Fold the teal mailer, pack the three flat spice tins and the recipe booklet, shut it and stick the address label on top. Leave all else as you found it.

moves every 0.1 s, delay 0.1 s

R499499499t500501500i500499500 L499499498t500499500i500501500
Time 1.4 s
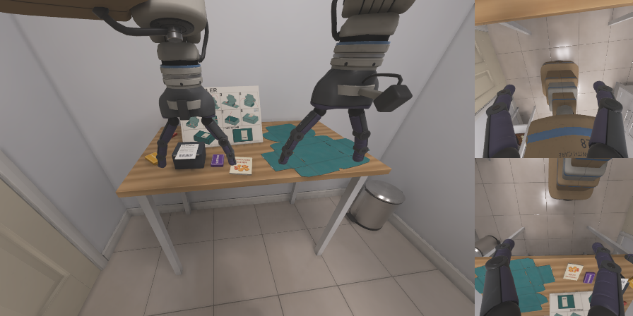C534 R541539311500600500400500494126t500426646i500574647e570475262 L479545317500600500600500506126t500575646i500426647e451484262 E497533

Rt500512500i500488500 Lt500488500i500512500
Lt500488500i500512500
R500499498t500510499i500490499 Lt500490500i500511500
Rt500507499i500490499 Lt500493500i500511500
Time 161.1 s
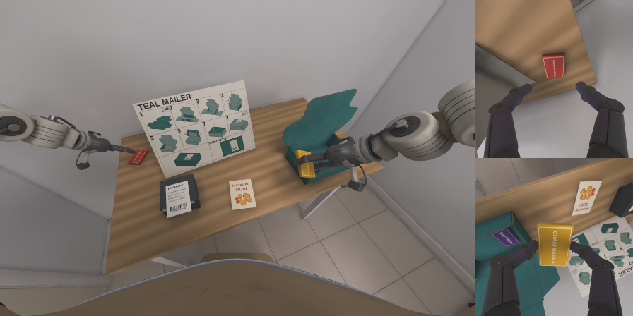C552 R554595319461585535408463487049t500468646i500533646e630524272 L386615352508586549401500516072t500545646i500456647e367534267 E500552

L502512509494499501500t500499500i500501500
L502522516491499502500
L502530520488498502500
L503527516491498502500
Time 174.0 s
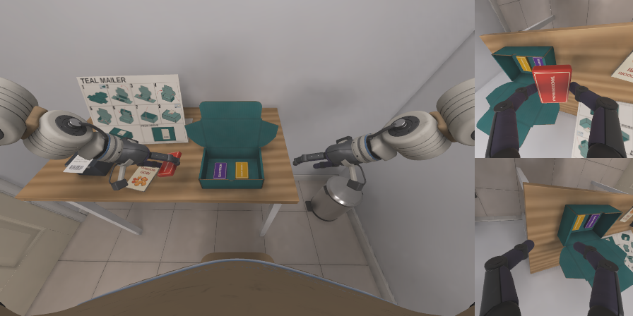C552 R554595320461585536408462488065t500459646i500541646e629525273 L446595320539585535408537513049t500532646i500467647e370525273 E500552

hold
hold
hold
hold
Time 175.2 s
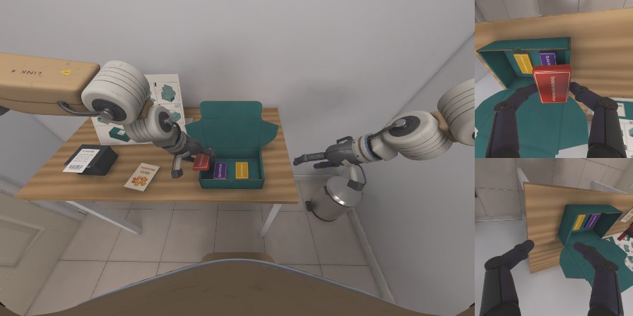C552 R554595320461585536408463488065t500459646i500541646e630525272 L475603332517592534401516505049t500532646i500467647e414519301 E500552

L547514518500497510500
L542518516500497509500
L532525512500498507500
L521533507500499505500
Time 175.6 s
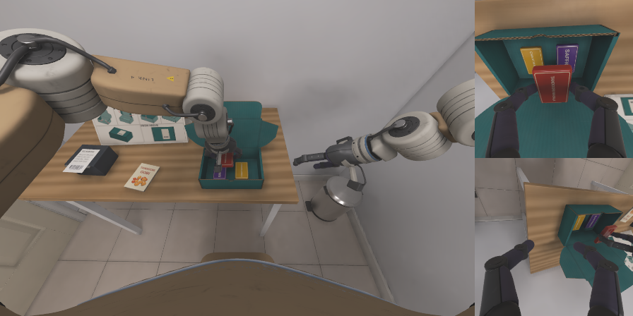C552 R554595320461585536408463488065t500459646i500541646e629525272 L492611339502594534400502501049t500532646i500467647e443525303 E500552

L509538504
L501538501
L498531500
L498522499
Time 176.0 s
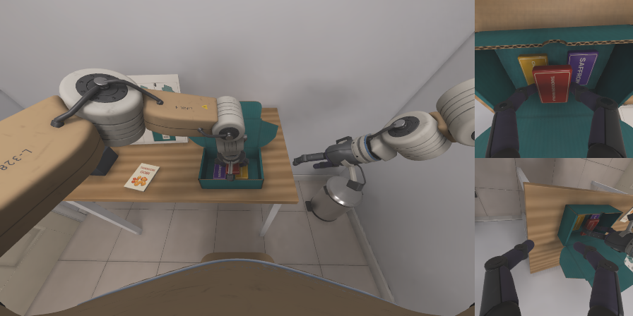C552 R554595320461585536408463488065t500459646i500541646e629525272 L495627340500594534400500501049t500532646i500467647e450536301 E500552

L498512499
L499507498
L499502499
L498500499
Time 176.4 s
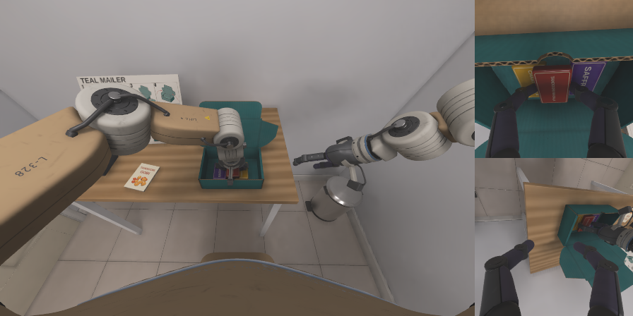C552 R554595320461585536408463488065t500459646i500541646e629525272 L495631340500594534400500501049t500532646i500467647e451539301 E500552

hold
hold
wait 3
L498498498
Le503498500
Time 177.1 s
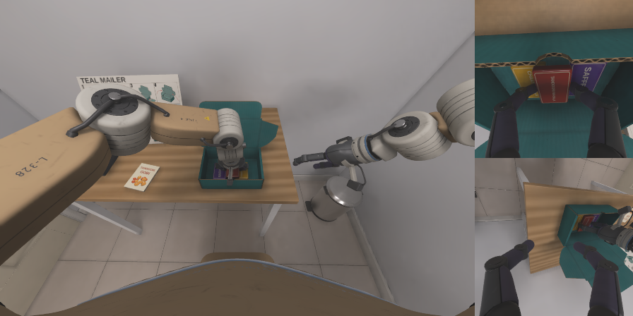C552 R554595320461585536408463488065t500459646i500541646e629525272 L495631340500594534400500501049t500532646i500467647e450539301 E500552

hold
L499499499
hold
Lt500491498i500514497
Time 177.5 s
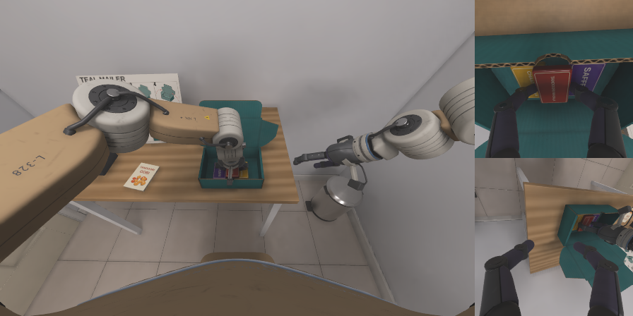C552 R554594320461585536408463488065t500459646i500541646e629525272 L495631340500594534400500501049t500532646i500467647e450538301 E500552

Lt500501500i500501500
Lt500502500i500498500
Lt500504500i500496500
Lt500507500i500493500
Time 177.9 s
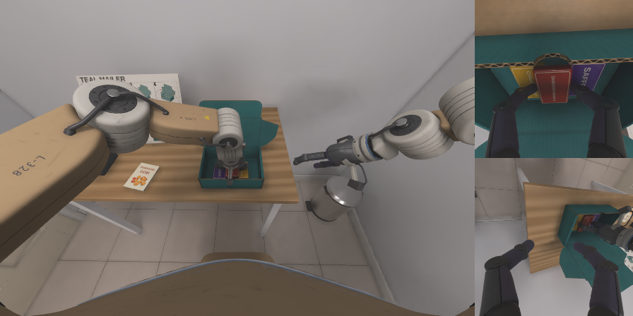C552 R554594320461585536408463488065t500459646i500541646e629525272 L495631340500594534400500501054t500535646i500464647e450538301 E500552

hold
Li500497500
Lt500501500
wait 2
L499493499
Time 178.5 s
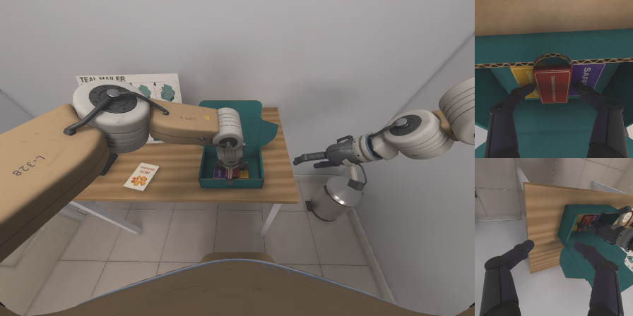C552 R554594320461585536408463488065t500459646i500541646e629525272 L495631340500594534400500501065t500541646i500459647e450538301 E500552

L499483499
L498471498
L498460498
L493455496500500499500
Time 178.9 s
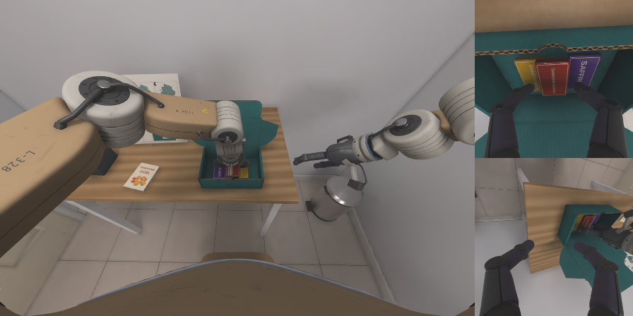C552 R554594320461585536408463488065t500459646i500541646e629525272 L495622340501594534400500501065t500541646i500459647e448531302 E500552

L484456492500501497500e472469503
L472463487501502494500
L462474483501502492500
L457483481500503490500
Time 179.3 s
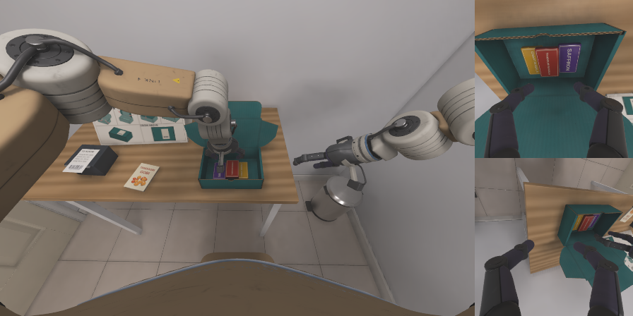C552 R554595320461585536408462488065t500459646i500541646e629525272 L487606337507593536400506503065t500541646i500459647e430521303 E500552

L455486480500503490500
L455488479500503490500
L456488479500503490500e429502475
L455488479500503490500e430504466
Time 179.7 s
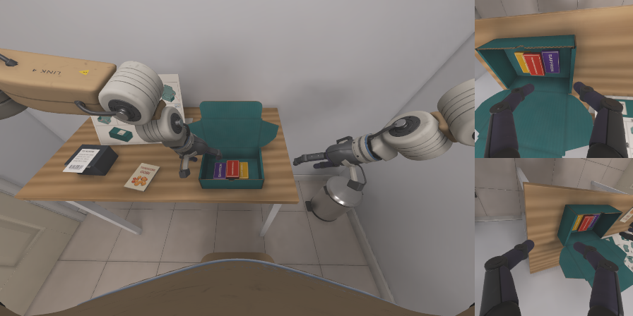C552 R554595320461585536408462488065t500459646i500541646e630525272 L469600329522591536402521507065t500541646i500459647e400520297 E500552

L454487480501503490500e429509456
L459488482501503490500e441510453
L467490484500503492500e455511457
L479494489500502495500e473508470
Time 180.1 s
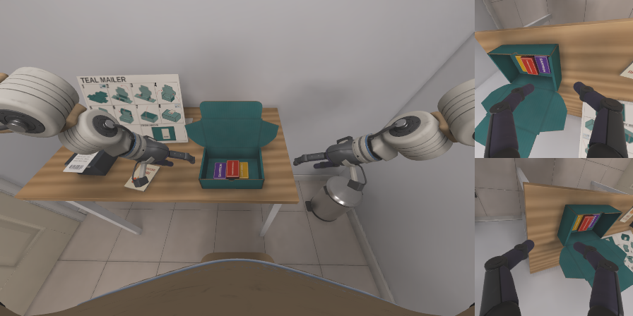C552 R554595320461585536408463488065t500459646i500541646e630525272 L452595321536586536407535512065t500541646i500459647e375524278 E500552

L490497495e490504487
hold
hold
hold
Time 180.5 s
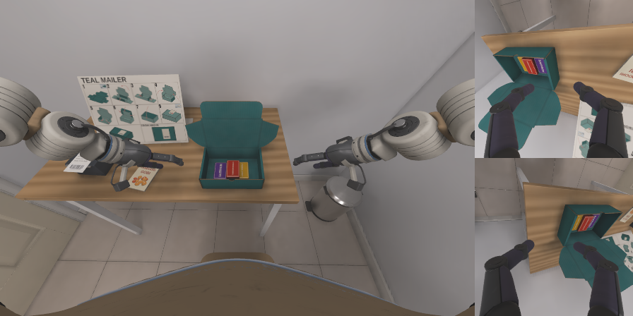C552 R554595320461585536408463488065t500459646i500541646e630526272 L448595320540585535408537513065t500541646i500459647e371525274 E500552

hold
L491502502498501502500t500506500i500494500
L481505506496502505500t500518500i500482500
L470510510494503509500t500520500i500480500
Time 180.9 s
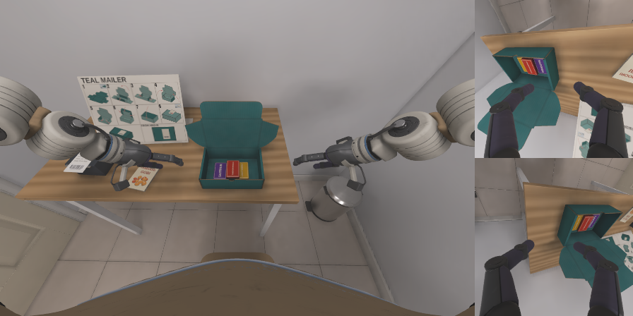C552 R554595320461585536408463488065t500459646i500541646e630526272 L445596321538586533407536513072t500545646i500456647e371525274 E500552

L463513513492504511500
L460514514491505512500
L459514515492504512500
L459514514492504512500
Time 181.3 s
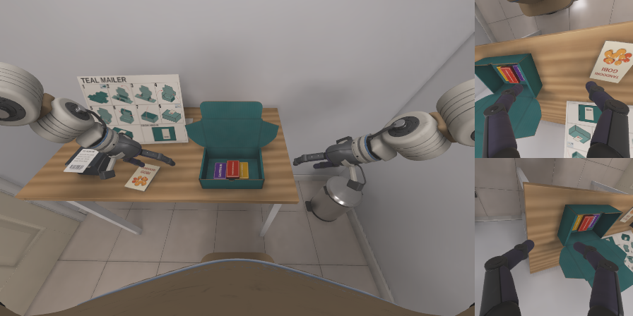C552 R554595320461585536408463488065t500459646i500541646e630526272 L430602326526594521404523516107t500562646i500439647e373525276 E500552

L458515514491505513500e516495518
L460515514491505513500e520494521
L460514514492504513500
L466512512494503511500
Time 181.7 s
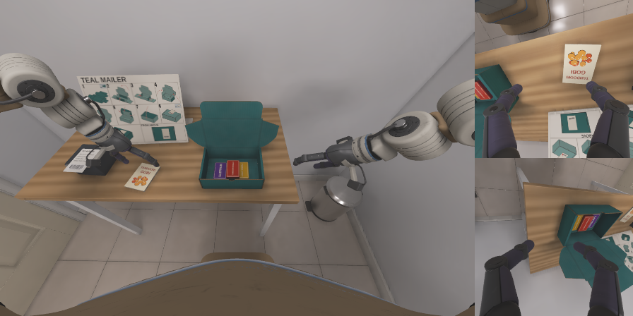C552 R554595320461585536408463488065t500459646i500541646e630525272 L412609332510599506403509521107t500562646i500439647e380523284 E500552

L473510509495503509500
L485505504497502506500
hold
L500499499
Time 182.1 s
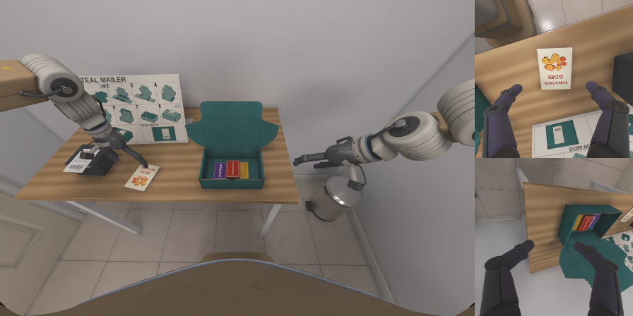C552 R554595320461585536408463488065t500459646i500541646e630525272 L402612335500600499403500524107t500562646i500438647e385524288 E500552

hold
L500500499t500498500i500501500
L500507499t500494501i500506501
L499515499t500499500i500500499
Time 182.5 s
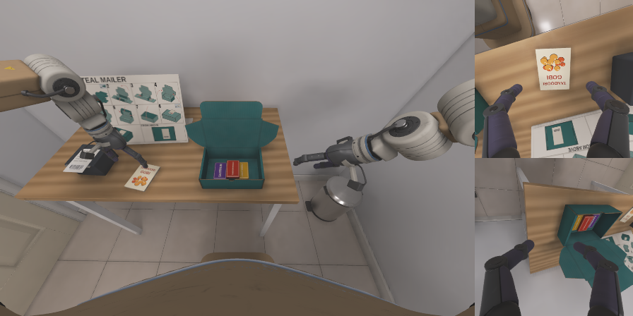C552 R554595320461585536408463488065t500459646i500541646e630525272 L402613336500600500403500524105t500561646i500439647e385525288 E500552

L498525499t500496501i500506501
L497532499t500502500i500498500
L497529498
L498524498t500502499
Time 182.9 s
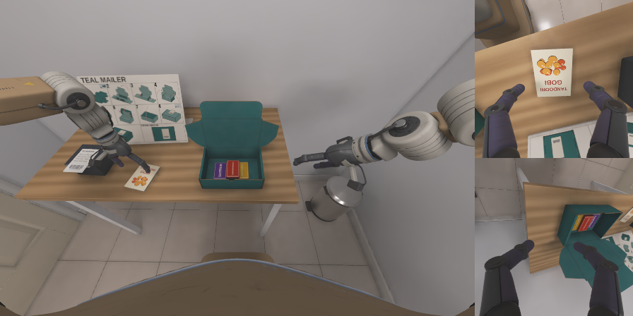C552 R554595320461585536408463488065t500459646i500541646e630525272 L401625336500600499403500524101t500559647i500442647e386531290 E500552

L500518499i500499499
L500513499
L500511499
L500510499
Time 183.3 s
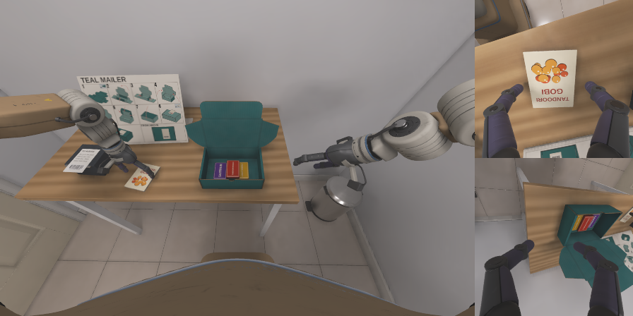C552 R554595320461585536408463488065t500459646i500541646e630525272 L400632336500600500403500524103t500560646i500440647e387536291 E500552

L500509498
L500506499
L500503499
hold
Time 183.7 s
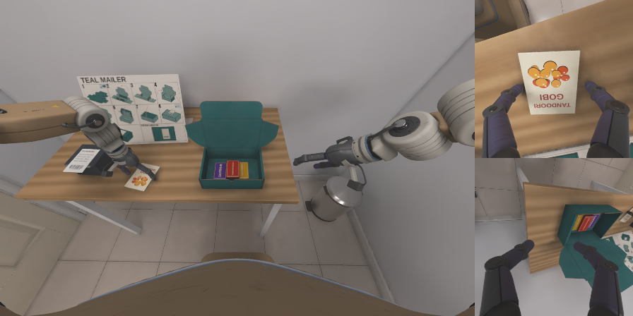C552 R554595320461585536408463488065t500459646i500541646e630525272 L400636336500600500403500524104t500560646i500440646e388538291 E500552

hold
Lt500494500i500506500
hold
Li500506500
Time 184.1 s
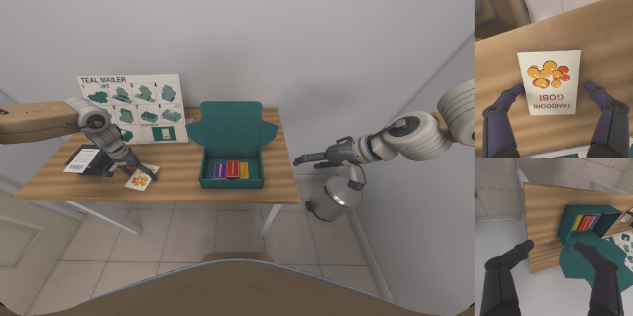C552 R554595320461585536408463488065t500459646i500541646e630525272 L400636336500600500403500524097t500556646i500443646e388538291 E500552

Li500507500
Li500507501
Lt500498500i500507501
Lt500497500i500507501
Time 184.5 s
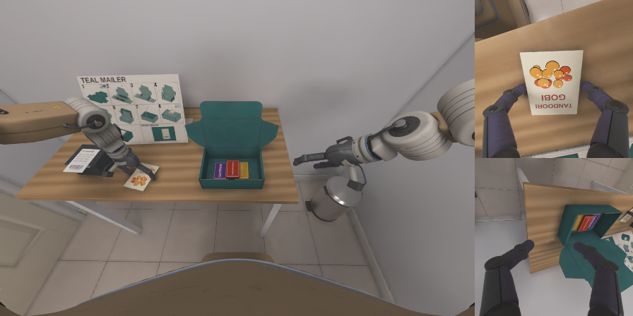C552 R554595320461585536408463488065t500459646i500541646e630525272 L401636336500600500403500524091t500554646i500447646e388538291 E500552

Lt500497500
Lt500497500
Lt500500501i500504500
Lt500496501i500510501
hold
Lt500495500i500510501
Li500510500
hold
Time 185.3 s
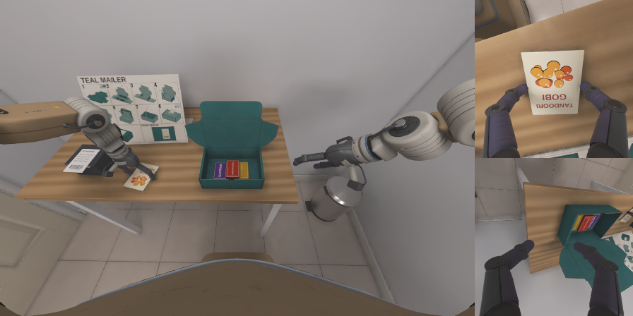C552 R554595320461585536408463488065t500459646i500541646e630525272 L400636336500600500403500524086t500552646i500449646e388538291 E500552

hold
L500496498
L500490498
L500480499
L501471499
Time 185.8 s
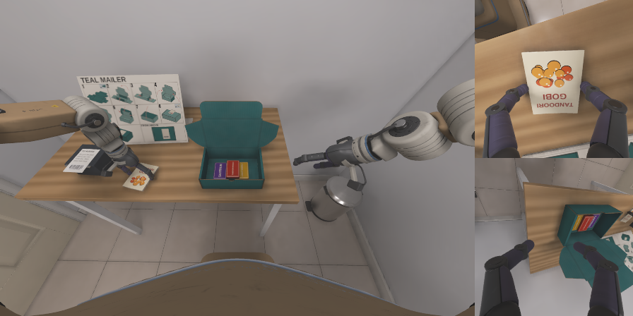C552 R554595320461585536408463488065t500459646i500541646e630525272 L400634335500600500403500524085t500552646i500450646e387535290 E500552

L502466498e497479499
L504465497501500499500
L513466494502499496500
L523469490504497493500
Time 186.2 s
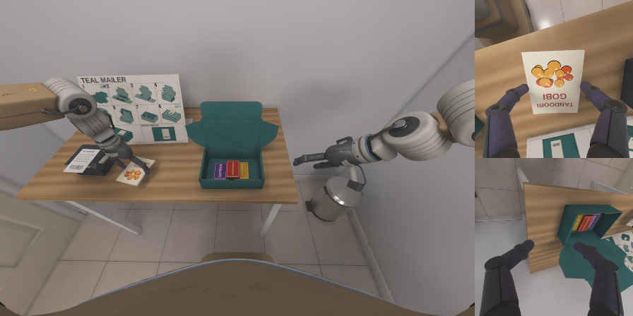C552 R554595320461585536408463488065t500459646i500541646e630526272 L402621335501600501403501523085t500552646i500450646e383528287 E500552

L532474487506496491500
L538478485508496489500
L540479484508496488500
L541478484508496488500
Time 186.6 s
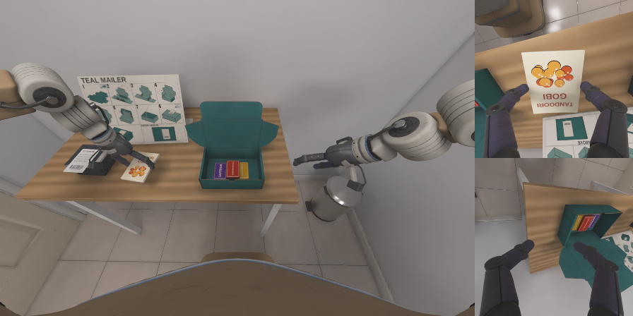C552 R554595320461585536408463488065t500459646i500541646e630526272 L416610330514598512402512519085t500552646i500450646e375526279 E500552

L541479485508496488500e489498487
L541479484508495488500
L542479483508495488500
L540479484508496488500
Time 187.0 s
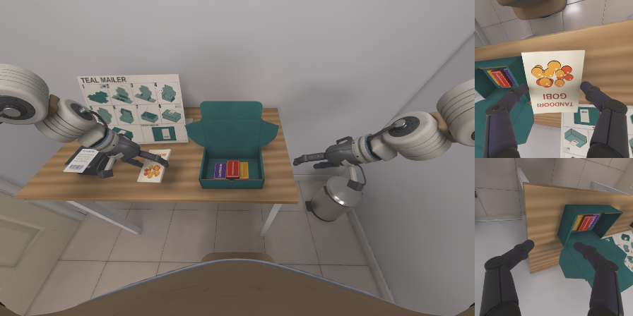C552 R554595320461585536408463488065t500459646i500541646e630525272 L434601324528592525404526514085t500552646i500450646e372525275 E500552

L533483486507497489500
L526487489505498492500
L516492493503499495500
hold
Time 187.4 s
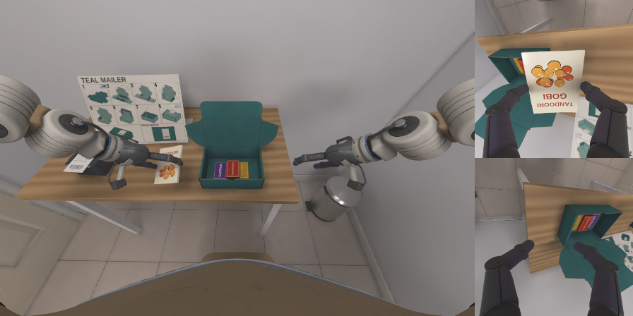C552 R554595320461585536408463488065t500459646i500541646e630526272 L447595320539585535408536513085t500552646i500450646e371526274 E500552

L500498499
hold
hold
hold
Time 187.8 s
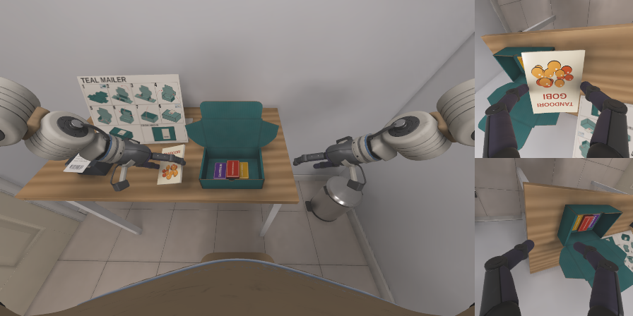C552 R554595320461585536408463488065t500459646i500541646e630525272 L448595320540585535408537513085t500552646i500450646e371526274 E500552

L501499499
hold
L501499499
hold
hold
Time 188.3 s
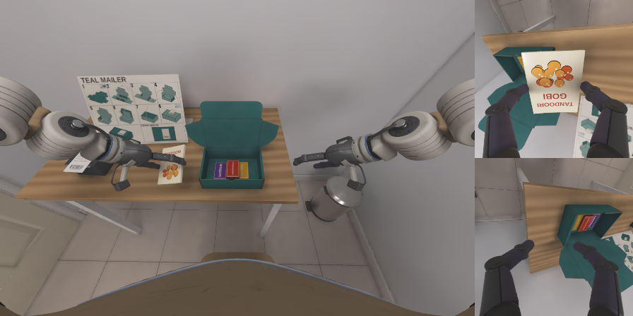C552 R554595320461585536408463488065t500459646i500541646e630525272 L448595320540585535408537513085t500552646i500450646e371526274 E500552

hold
L510501503499499502500
L521503509497499505500
L535506515496498508500e551484547
L544508518495498510500
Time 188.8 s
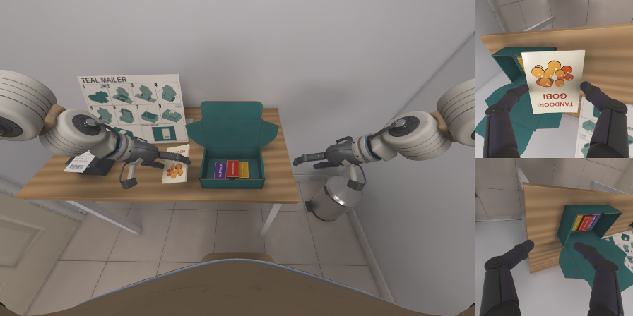C552 R554595320461585536408463488065t500459646i500541646e630526273 L454596323535588533406533511085t500552646i500450646e383523286 E500552

L548509519494498512500
L547508519494497512500
L548509520495497512500
L547509520495498511500
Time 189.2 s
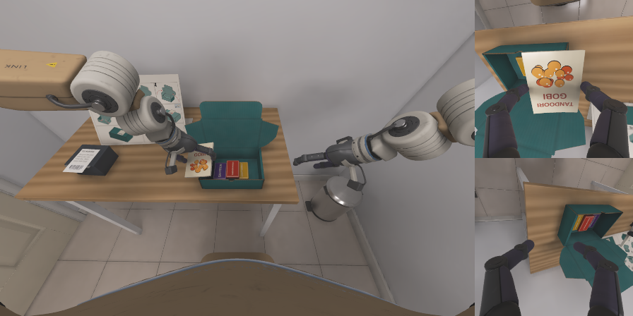C552 R554595320461585536408463488065t500459646i500541646e630525272 L473601331518595526402518505085t500552646i500450646e415519301 E500552

L547510519495498511500
L545513518495498510500
L533522513497499507500
L518530507499500504500
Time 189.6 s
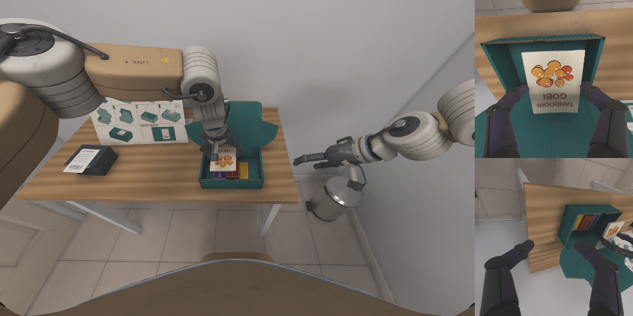C552 R554595320461585536408463488065t500459646i500541646e629525272 L492607339503598518400502501085t500552646i500450646e448523301 E500552

L506537503500500502500
L500538500
L498529499
L499520498
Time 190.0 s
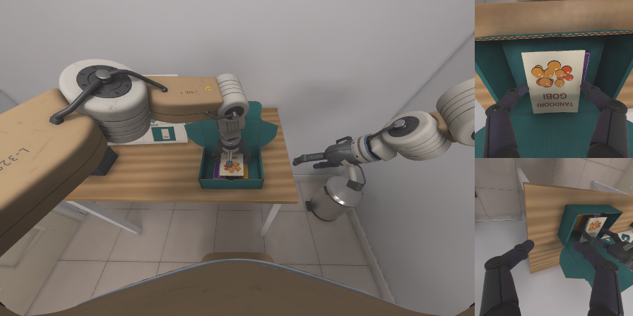C552 R554595320461585536408463488065t500459646i500541646e629525272 L495622341499599517400499501085t500552646i500450646e454534300 E500552

L499511499
L499507498
hold
hold
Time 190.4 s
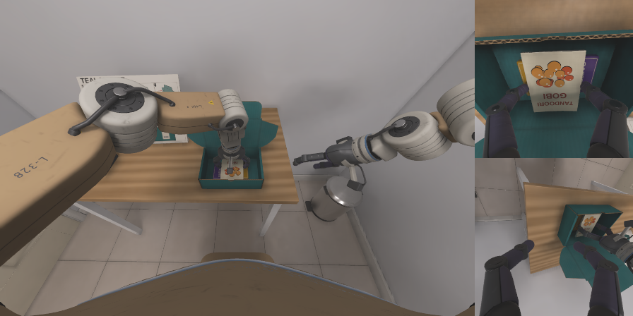C552 R554595320461585536408463488065t500459646i500541646e629525272 L495627341500599517400499501085t500552646i500450646e455537300 E500552

hold
hold
hold
L497498498
hold
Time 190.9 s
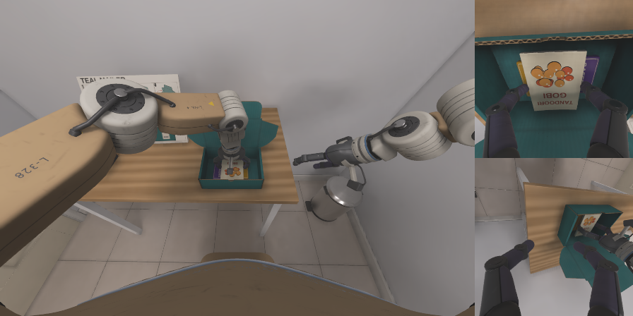C552 R554595320461585536408463488065t500459646i500541646e629525272 L495627341500599517400500501085t500552646i500450646e455536300 E500552

hold
hold
Lt500497500i500504500
Lt500499500i500500501
Lt500502500i500498500
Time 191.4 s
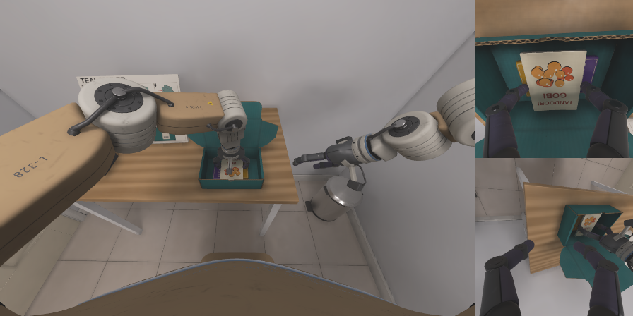C552 R554595320461585536408463488065t500459646i500541646e629525272 L495627341500599517400500501086t500553646i500450646e454536300 E500552

Lt500504500i500496500
Lt500508500i500492500
Lt500505500
Lt500502500i500496500
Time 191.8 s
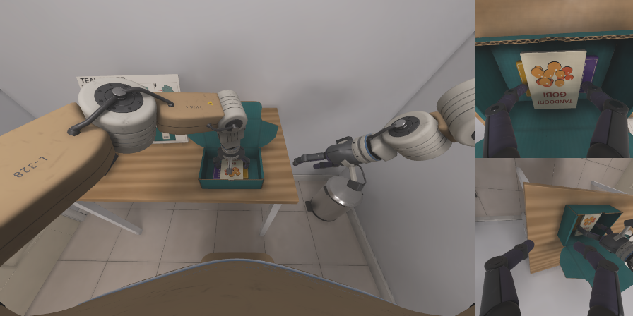C552 R554595320461585536408463488065t500459646i500541646e629525272 L495627341500599517400500501098t500558646i500444647e454536300 E500552

hold
hold
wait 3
L498494498
L498484498e500487500
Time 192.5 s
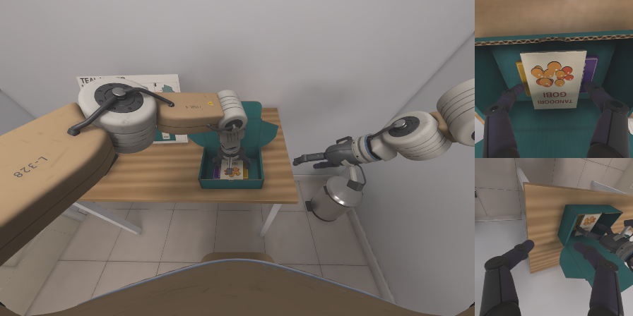C552 R554595320461585536408463488065t500459646i500541646e629525272 L495627341500599517400500501100t500559646i500442647e454536300 E500552

L498472499
L497461498
L491457495501500498500
L481459490502500496500
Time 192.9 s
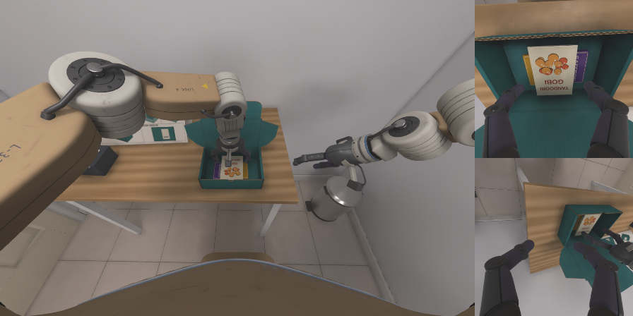C552 R554595320461585536408462488065t500459646i500541646e629525272 L493612340501598518400501501100t500559646i500442647e449525301 E500552

L469467486503501493500
L461478482504502491500
L456485480505502490500
L456489479505502490500e428498490
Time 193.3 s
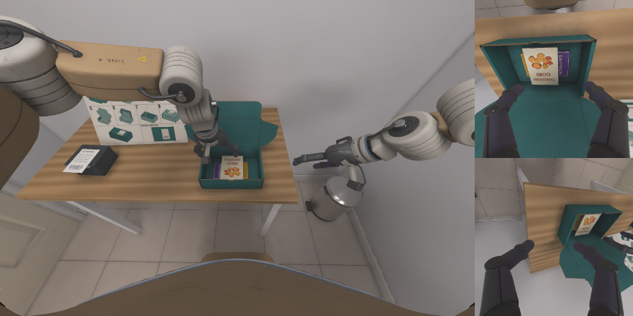C552 R554595320461585536408463488065t500459646i500541646e630525272 L479602334513596525401512504100t500559646i500442647e421519302 E500552

L457490479504503490500e429499482
L456490479504503490500
L456490479504502490500
L456490480505502490500
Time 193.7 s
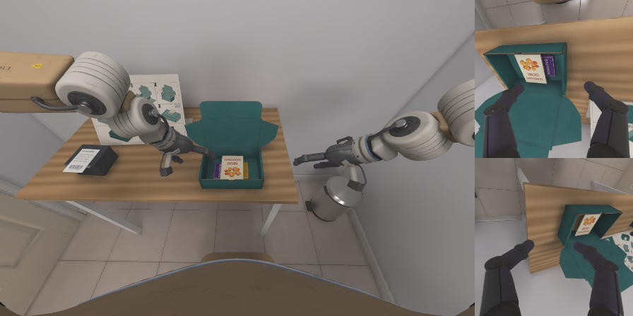C552 R554595320461585536408462488065t500459646i500541646e630525272 L462598326528591531404527509100t500559646i500442647e392520292 E500552

L459491481505502490500
L466493484504502492500
L478495489502501495500
L490497495
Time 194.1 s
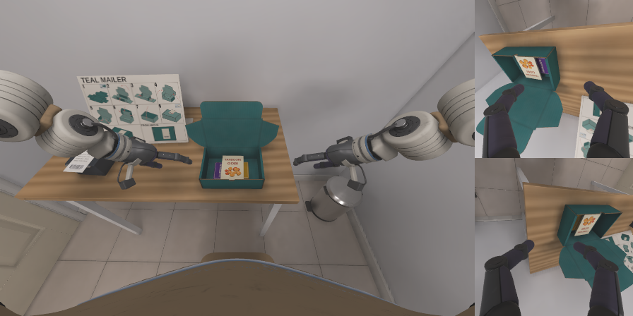C552 R554595320461585536408463488065t500459646i500541646e631525272 L448595320539585536408537513100t500559646i500442647e372526275 E500552

hold
hold
hold
hold
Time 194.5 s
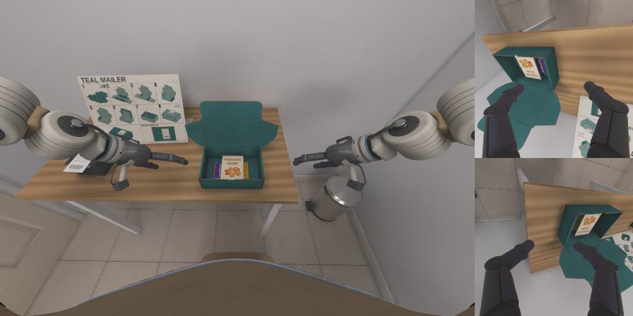C552 R554595320461585536408463488065t500459646i500541646e630525272 L448595320539585535408537513100t500559646i500442647e371526274 E500552

hold
L501499499
hold
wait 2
R499498505504495501500t500511500i500488500 L499498505503505499500t500486500i500511500
